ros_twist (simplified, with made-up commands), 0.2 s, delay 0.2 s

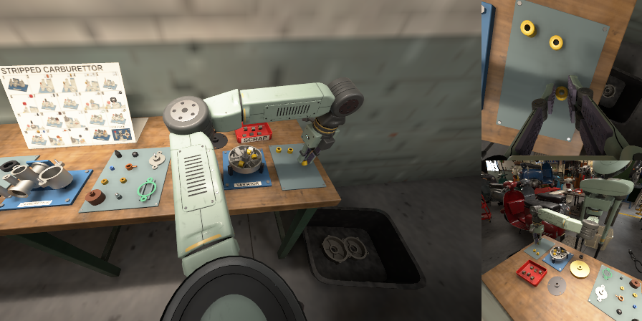R 648 -274 43, 16 5 -99, 26 -96 0, 19. Base. Head -5 46. Camera 236 -7 483, 69 -6 -72, -9 -100 0

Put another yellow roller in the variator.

twist: {linear: {x: 0.016, y: 0.005, z: -0.023}, angular: {x: -0.25, y: 0.97, z: 0.00}}
gripper: {position: 0.016}
cmd_vel: {linear: {x: 0.000, y: 0.000}, angular: {z: 0.00}}
head: {pan: 0.00, tilt: 0.00}
